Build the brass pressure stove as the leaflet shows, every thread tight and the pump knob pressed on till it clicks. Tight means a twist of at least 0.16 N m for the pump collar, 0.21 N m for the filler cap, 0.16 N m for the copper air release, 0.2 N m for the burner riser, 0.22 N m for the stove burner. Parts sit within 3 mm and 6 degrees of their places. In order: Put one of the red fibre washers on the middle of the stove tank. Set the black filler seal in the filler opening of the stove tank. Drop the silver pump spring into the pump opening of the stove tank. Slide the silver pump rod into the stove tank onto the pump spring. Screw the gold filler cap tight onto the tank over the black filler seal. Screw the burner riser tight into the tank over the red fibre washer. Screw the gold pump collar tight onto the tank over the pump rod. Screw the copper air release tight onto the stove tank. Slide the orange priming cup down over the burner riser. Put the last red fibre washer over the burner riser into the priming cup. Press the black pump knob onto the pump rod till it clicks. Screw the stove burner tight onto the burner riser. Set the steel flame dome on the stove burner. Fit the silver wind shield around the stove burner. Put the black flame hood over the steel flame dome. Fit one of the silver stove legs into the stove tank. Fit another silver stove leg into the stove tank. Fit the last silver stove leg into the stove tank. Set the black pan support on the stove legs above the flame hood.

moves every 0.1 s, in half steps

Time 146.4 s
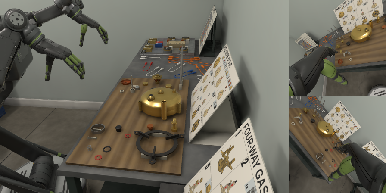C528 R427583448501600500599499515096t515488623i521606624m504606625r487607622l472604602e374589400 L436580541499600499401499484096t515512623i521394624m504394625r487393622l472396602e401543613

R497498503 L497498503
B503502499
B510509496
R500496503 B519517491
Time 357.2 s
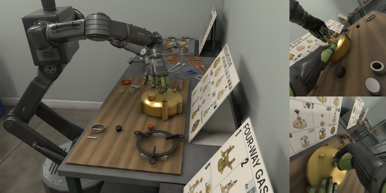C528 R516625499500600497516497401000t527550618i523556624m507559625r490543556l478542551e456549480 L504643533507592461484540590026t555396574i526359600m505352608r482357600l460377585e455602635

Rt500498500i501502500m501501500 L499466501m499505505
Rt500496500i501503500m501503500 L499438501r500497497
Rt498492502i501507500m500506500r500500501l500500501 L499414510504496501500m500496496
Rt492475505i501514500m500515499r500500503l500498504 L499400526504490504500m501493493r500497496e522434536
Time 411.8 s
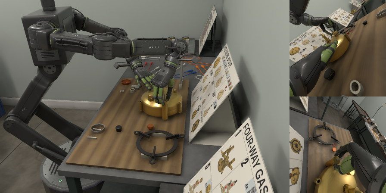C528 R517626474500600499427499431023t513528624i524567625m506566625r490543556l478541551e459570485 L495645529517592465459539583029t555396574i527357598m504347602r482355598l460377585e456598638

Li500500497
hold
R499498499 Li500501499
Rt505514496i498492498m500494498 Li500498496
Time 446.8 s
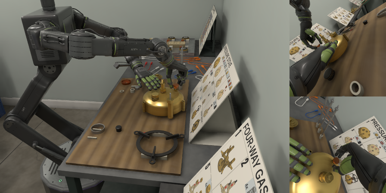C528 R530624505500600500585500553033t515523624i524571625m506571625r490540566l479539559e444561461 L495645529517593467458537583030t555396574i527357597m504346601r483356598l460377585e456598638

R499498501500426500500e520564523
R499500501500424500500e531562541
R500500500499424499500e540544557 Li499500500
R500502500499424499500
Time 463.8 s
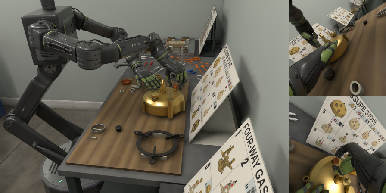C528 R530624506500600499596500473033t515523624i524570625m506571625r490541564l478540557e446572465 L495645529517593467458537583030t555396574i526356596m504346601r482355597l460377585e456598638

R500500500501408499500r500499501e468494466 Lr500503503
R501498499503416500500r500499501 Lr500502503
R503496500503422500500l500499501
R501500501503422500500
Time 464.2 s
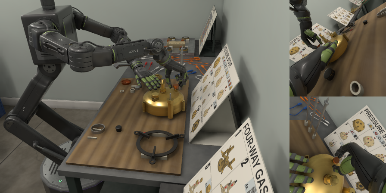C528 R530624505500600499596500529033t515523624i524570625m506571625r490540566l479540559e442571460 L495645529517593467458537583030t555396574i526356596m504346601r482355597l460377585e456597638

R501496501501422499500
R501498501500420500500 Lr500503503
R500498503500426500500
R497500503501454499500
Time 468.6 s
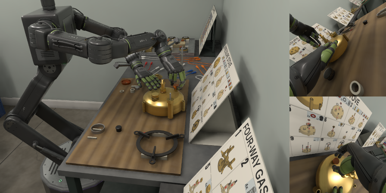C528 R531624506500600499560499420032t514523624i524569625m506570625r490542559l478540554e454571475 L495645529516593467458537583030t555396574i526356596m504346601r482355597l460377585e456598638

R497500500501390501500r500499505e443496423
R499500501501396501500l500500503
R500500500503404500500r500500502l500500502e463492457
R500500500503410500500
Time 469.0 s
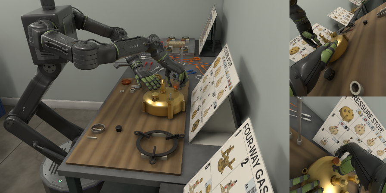C528 R530625506500600499600500494032t515523624i524570625m506570625r490540565l479539559e444570462 L495645529517593467458537583030t555396574i526356596m504346601r482355597l460377585e456597638

R501496499501418499500r500500501
R501496499501422499500
R500498500503424500500
R500500500503424500500
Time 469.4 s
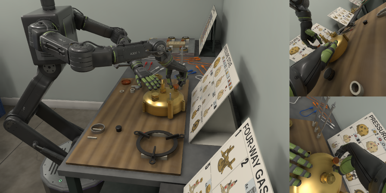C528 R530624505500600500586500551032t515523624i524570625m506570625r490540566l479539560e443571461 L495645529517593467458537583030t555396574i526356596m504346601r482355597l460377585e456597638

R500500500500422500500
R499498501500428500500
R499498504501458499500
hold
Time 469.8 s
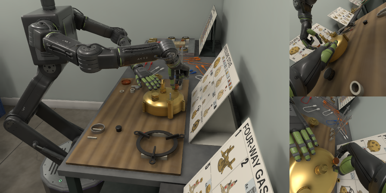C528 R530624505500600501554499584032t515523624i524570625m506570625r490540566l479539560e448575467 L495645529517593467458537583030t555396574i526356596m505346601r482355597l460377585e456597638

R499498499 Lm500528522
hold
Rt500508500i500493500m500492500
R500500503t500511500i500490500m500488500
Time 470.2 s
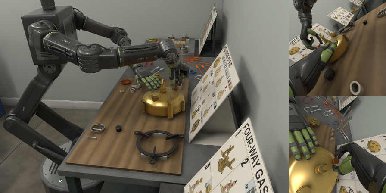C528 R530624505501600501554499584029t515525624i524568625m506568625r490540566l479539560e448575467 L495645529517593467458537583030t555396574i526356596m504346601r482355597l460377585e456597638

R500500503500510500500t500511500i500490500
R499500501499538501500t501503499i500501500m500499499
R500500500499564501500t502513496i499500499m500497497r500500498l500500498
R499500501500576500500t504521492i498495497m499492495r500500497l501500497
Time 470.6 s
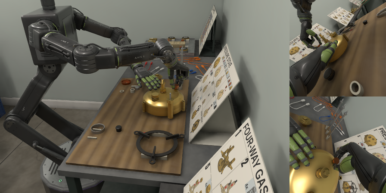C528 R530624505500600500569500573021t514528625i524564625m506564626r490540566l479539559e445573463 L495645529517593467458537583030t555396574i526356596m504346601r482355597l460377585e456597638

R499500501501578499500i498492497m499490495r500500497
R500498503501576499500t503521493i499489497m499488496r500500497l501501497
R500498503500578500500i499489497r500500497
R500498503500584500500m500489496r500500497l500500498
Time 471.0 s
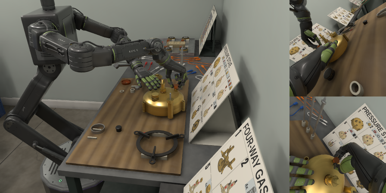C528 R530624505500600500599500517018t515531624i524564625m505563625r490540561l479540555e442571460 L495645529517593467458537583030t555396574i526356596m504346601r482355597l460377585e456597638

R500498503500590500500r500500497l500500498
R501498501499598501500
R501498501499606501500r500501497l500501498e553496563
R501498501500612500500 Lm501528522
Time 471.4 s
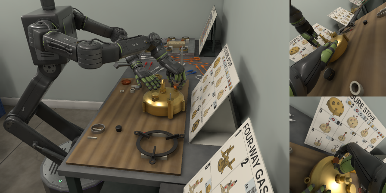C528 R530624506500600500591500458018t515531624i524563625m506563625r490540559l479540553e450571469 L495645529517593467458537583030t555396574i526356596m504346601r482355597l460377585e456598638

R501498501499612501500 Lr501502503
R501498501499612501500r499501499l500501499
R501498501499610501500
R500498500499594501500 Lr501504504
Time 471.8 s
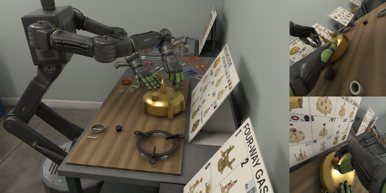C528 R531624506500600500522500402018t513530624i524563625m506563625r490542557l478542551e460573489 L495645529517593467458537583030t555396574i526356596m504346601r482355598l460377585e456597638

R500498500499578501500t505522492r500502499 Lr501505504
R500498500500570500500 Lr501504503
R497498500500550500500 Lr500502502
hold
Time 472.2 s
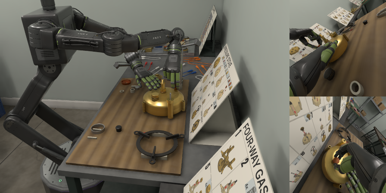C528 R532624506500600499473499404017t513531624i524563625m506563625r490543556l478542551e465572507 L495645529516593467458537583030t555396574i526356596m505346601r483356597l460377585e456597638

R499498499501504501500
Lr500503503
Rt504519494i498491497m500491496
R499498499501496501500t502509498i499496499m500496499
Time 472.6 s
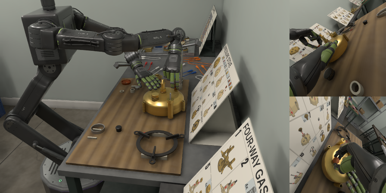C528 R532624506500600499472499404017t514531624i524563625m506563625r490543556l478542551e465572508 L495645529516593467458537583030t555396574i526356596m504346601r483355597l460377585e456597638

R499498499501490501500t500499500i500501500m500501500 Lr500503504
R499498499501470501500t500498500i500503500m500502500e495496455 Lr500502503
R500500500501446501500t500496500i500504500m500504500 Lr500503503
R499500499501428501500t501495500i500505500m500506500r500499502l500499501 Lr500503503
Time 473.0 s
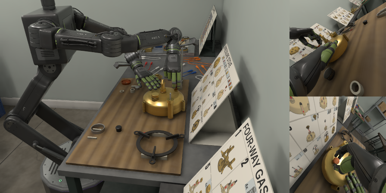C528 R532624506500600499494499400024t514528624i524566625m505566625r490543556l478542551e463572498 L495645529516593467458537583030t555396574i526356596m504346601r483355598l460377585e456597638

R496502499501414501500t501495500r500498506l500500503
R497500500500402500500t501497500m501503500r500499504l500499503e460494400
R497498500500394500500r500497504l501497504
R500498500501392501500r500498504l501498504 Lr500502503
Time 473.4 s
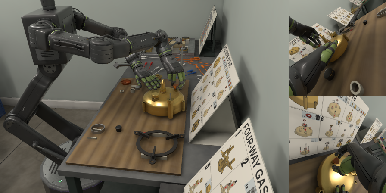C528 R531624506500600499560499420032t515523624i524570625m506571626r490541561l478540555e455571478 L495645529517593467458537583030t555396574i526356596m504346601r483355597l460377585e456598638

R500500500501392501500l501499503e447494421
R499500501501392501500
R499496501501398499500r500500502l500500502 Lr500502502
R500496500503406500500e467490462 Lr500503503
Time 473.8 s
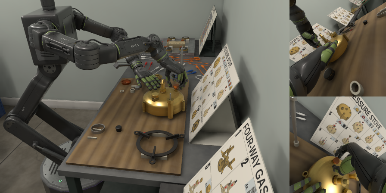C528 R530625506500600499599500486033t515523624i524570625m506571625r490539565l479539558e445571463 L495645529517593467458537583030t555396574i526356596m504346601r482355598l460377585e456598638

R500498500503414500500r500501501 Lr500502502
R503496500501422499500r500501501
R501500501501426499500
R501498501503424500500
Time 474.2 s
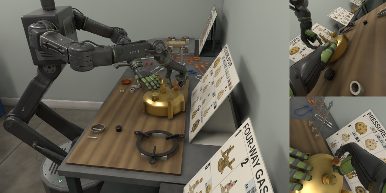C528 R530624505501600499590500544033t515523624i524570625m506571625r490540566l479539559e442571460 L495645529517593467458537583030t555396574i526356596m504346601r482355598l460377585e456598638

R500498500501424501500
R500498500500424500500
R500500503501440499500
Lm501527522
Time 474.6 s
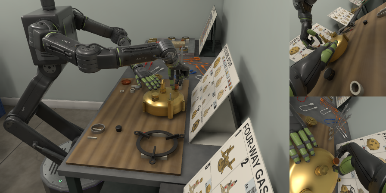C528 R530624505500600501556499583033t515523624i524570625m506571625r490540566l479539559e448574467 L495645529517593467458537583030t555396574i526356596m504346601r483355597l460377585e456598638

hold
hold
R499498499 Lm501528522
hold
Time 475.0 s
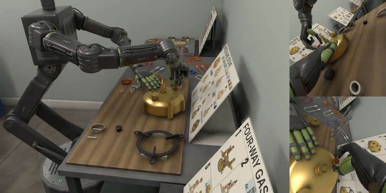C528 R530624505501600501554499584033t515523624i524570625m506571625r490540566l479539559e448575467 L495645529517593467458537583030t555396574i526356596m504346601r483355597l460377585e456598638

Rt500506501i500494501m500492500 Li501500501
R499498499t500511501i500489501m500488500
R497500497500506500500t500512500i500489500m500489500
R499500499499534501500t501505499i499498499m500498499r500500499 Li500500499
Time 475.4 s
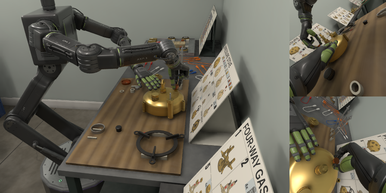C528 R530624505501600501558499582020t514529626i525562626m507564627r490540566l479539559e447574467 L495645529517593467458537583030t555396574i527356597m505346601r483355597l460377585e456598638

R500500497499564501500t502513495i498496497m499494496r500500497l500501498
R499500499499576499500t503520492i498492496m499490494l501500497 Li500499499r499503503
R499498499500578497500t503521492i498489496m499488494r500500497l501501497 Li500500501
R500498500501576499500t502520493r500500497l501501498
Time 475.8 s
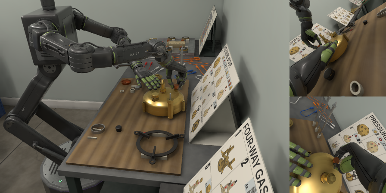C528 R530625505501600500592499540018t515531624i524564625m506564625r490540563l479540556e442572460 L495645529517593467458537583030t555396574i527355596m504346601r482355597l460377585e456598638

R500498500501580501500r500500497l500500498 Li499500500m500528522
R500496500500584500500r500500497l500500498 Li500499498
R500498500500588500500r500500497l500500498
R500498500500598500500
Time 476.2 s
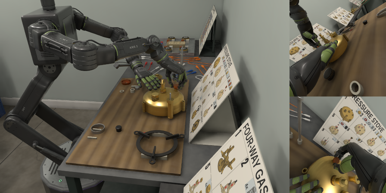C528 R530625506500600500598500478018t515531624i524564625m506563625r490540559l479540554e444571462 L495645529517593467458537583030t555396574i527356597m504346601r482355597l460377585e456597638

R500498500500606500500t501520493m500490496r500501497l500501498 Li500500499
R501496499500610500500t501517494i498490497l500501498e555500573 Lm501528522
R500496497499612501500t501520493i498489497
R500496497499612501500
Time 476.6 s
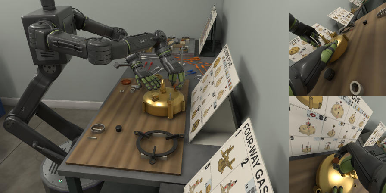C528 R531625506500600500551500414018t515530624i524563625m506562624r490541557l478541552e455572477 L495645529516593467458537583029t555396574i527357598m504346601r482355598l460377585e456598638

R499496499499610501500i498491497r499501499l500501499 Li500499498
R499496499497594500500 Lr500502502
R499496499497578500500 Li500499497
R499496499500570500500 Li500499497m501528522
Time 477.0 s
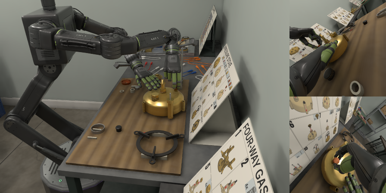C528 R531625506499600500486499401018t514530624i523563625m506562625r490542556l478542551e463573498 L495645529516593467458537583029t555396574i527357598m504346601r482355597l460377585e456598638

R497496497500548500500 Li501499496
R497496497500520500500 Li501498495r500502503
Li500498496
Li500500501
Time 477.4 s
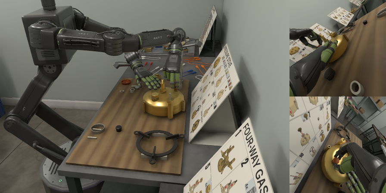C528 R531625506499600500471500404018t514530624i523563625m506562625r490542556l478542551e465572507 L495645529516593467458537583031t555396574i527354593m505346601r482355598l460377585e456598638

Rt502519494i499491497m500492497r500501500 Li499502504r500502502
R499498499500496500500t501509498i499496499m500496499 Li500502503
R499498499500490500500t500499500i500501500m500501500r500499500
R499498499500466500500t500497500i500503500m500502500r500499500e493498451
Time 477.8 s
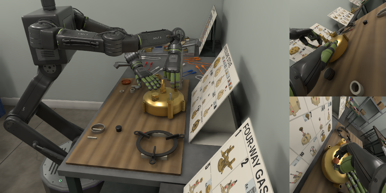C528 R531625506499600500474500403020t514529624i524563625m505563625r490542556l478542551e465573506 L495645529516593467458537583030t555396574i527356596m505346601r482355597l460377585e456598638

R499498499500440500500t500496500i500504500m500504500
R499500499500422500500t500495500i500505500m500506500r500500503l500499501
R499502499500410500500r500499503l501498505
R500500500501398501500t501498500i500503500m501503500r500499507l500499504e457494400
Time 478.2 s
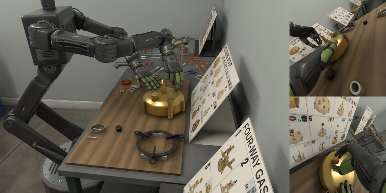C528 R531625506500600499528499404031t514524624i524569625m506569625r490541558l478541553e460573487 L495645529516593467458537583030t555396574i527356596m504346601r482355597l460377585e456597638

R497500500501394501500l501498504
R497498500503392500500r500499503l501498503
R500500500503394500500r500500502l501499503e444496421
R500498500501396499500r500500502
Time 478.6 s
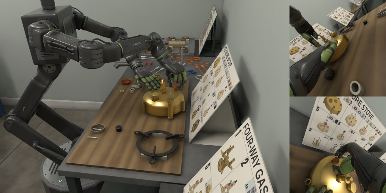C528 R530625506500600499592500461032t515523624i524570625m506570625r490540564l479539558e449571468 L495645529517593467458537583030t555396574i527356596m504346601r482355597l460377585e456597638

R500498500501400499500l500500502
R500500500501406499500r500500502e468490464
R503498500501414499500l500500501
R503496500503420500500
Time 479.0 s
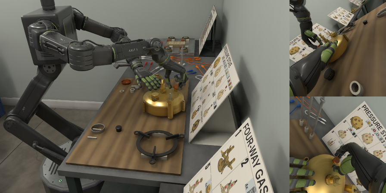C528 R529625505500600499596500528032t515523624i524570625m506570625r490540566l479539559e442570460 L495645529517593467458537583030t555396574i527356596m504346601r482355597l460377585e456598638

R503496500503422500500
R501498499500422500500 Lm500528522
R500500500500422500500
R500498503501428499500
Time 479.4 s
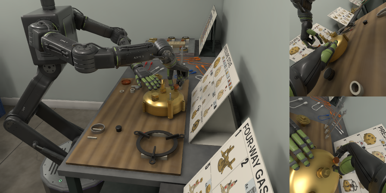C528 R530625504500600500571500571032t515523624i524570625m506570625r490540566l479539560e445573463 L495645529517593467458537583030t555396574i527356596m504346601r482355597l460377585e456597638

R500498503501456499500
hold
R497500500500498500500
hold
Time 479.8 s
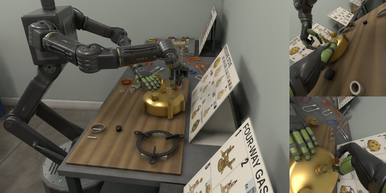C528 R530625505501600501556499583032t515523624i524570625m506570625r490540566l479539560e447574466 L495645529517593467458537583030t555396574i527356596m504346601r482355597l460377585e456597638

Rt500507500i500493500m500493500
R501498501t500512500i500488500m500488500
R501498501499506501500t500511500i500489500
R501498501499534501500t501504498i499500499m500499498r500500499 Lm501528522
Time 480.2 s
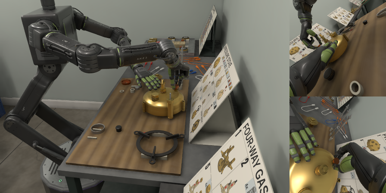C528 R530624505500600501557499582020t515528625i524562626m507563626r490540566l479539560e447574467 L495645529517593467458537583030t555396574i527356596m504346601r482355597l460377585e456597638

R499500499499564499500t502515494i498498497m499496496r500500497l501501498e469482462
R499500499499576499500t503524490i498493496m499491494
R500498500501576499500t502522492i499490497r500500497l501500497
R501496501501576499500t502521493i499488497m500488496r500500497l500500497
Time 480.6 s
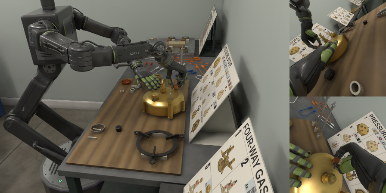C528 R530625505501600500593499538018t515531623i524564625m506564624r490540563l479539557e442570460 L495645529517593467458537583030t555396574i527356596m504346601r482355597l460377585e456597638

R500496503500578500500r500500497 Lr500503503
R501498501500584500500r500500497l500500498
R501498501500588500500t502522492r500500497l500501498
R500498500500596500500
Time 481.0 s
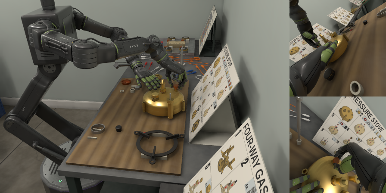C528 R530625506500600499597500477018t515530624i524563625m507564625r490540559l479540554e445569463 L495645529517593467458537583030t555396574i527356596m504346601r482355597l460377585e456597638

R500498500500606500500i498490497r500501498l500501498
R500498500500610500500e555504576 Lr500502503
R500498500499610501500
R500498500499610501500r500501499l500501499
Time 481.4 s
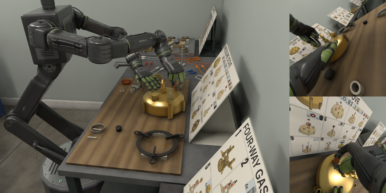C528 R531625506500600499551499414018t515530624i524563625m507564625r490541558l478541552e455571478 L495645529517593467458537583030t555396574i527356596m505346601r482355598l460377585e456597638

R500498500500610500500e549504605 Lr500502502
R497498500500596500500 Lr500501501
R497498500500580503500t504523492m499489495r499501499l500500499
R499498499500570503500 Lr500502502
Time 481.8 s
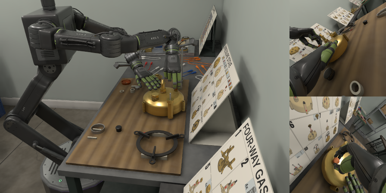C528 R532625506500600500486500401018t514530624i524563625m507564625r490542556l478542551e463572498 L495645529516593467458537583030t555396574i527356596m505346601r482355597l460377585e456598638

R497498500500548500500
R497498500500520500500 Lr500503502
hold
hold
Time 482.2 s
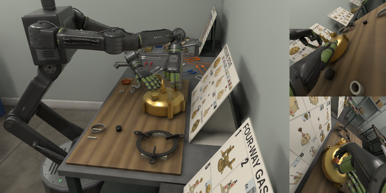C528 R532625506500600499471499404018t515530624i524563625m506564625r490542556l478542551e465571508 L495645529516593467458537583030t555396574i527356596m505346601r482356597l460377585e456598638

Lr500503504
Lr500503503
R497498500 Lr500503504
R496498499 Lm500528522
hold
Lr500502503
